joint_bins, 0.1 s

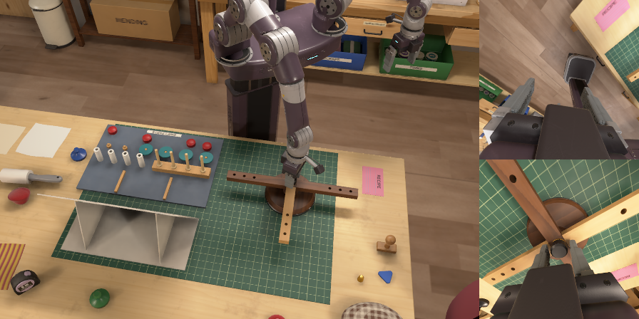R joints -7 36 58 63 0 23 152, 441 -144 101, -1 0 -100, -57 82 0, 42. L joints 35 14 6 135 0 25 -35, 285 345 313, 0 0 -100, 0 -100 0, 94. Torso joints 938. Base. Camera 1167 -665 1311, -57 25 -78, 42 91 -1

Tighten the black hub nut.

129 128 128 129 131 127 82 113 128 128 128 128 128 128 128 255 128 128 128 128
